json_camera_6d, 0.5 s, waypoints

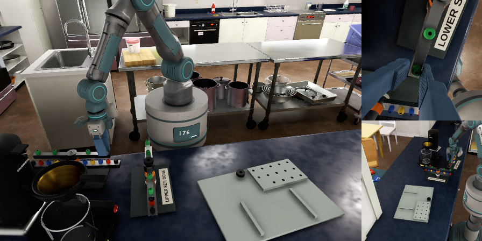R -297 111 951, 2 86 51, -3 -51 86, 23. Base. Camera 720, -1 -86 -52
{"arm": {"position": [-0.297, 0.111, 0.951], "rotation": [-0.999, 0.033, -0.019, -0.033, -0.512, 0.858], "gripper": 0.023}, "base": [0.000, 0.000, 0.000]}

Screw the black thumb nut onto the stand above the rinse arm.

{"arm": {"position": [-0.258, 0.075, 0.930], "rotation": [-0.998, 0.046, -0.038, -0.056, -0.512, 0.857], "gripper": 0.044}, "base": [0.000, 0.000, 0.000]}
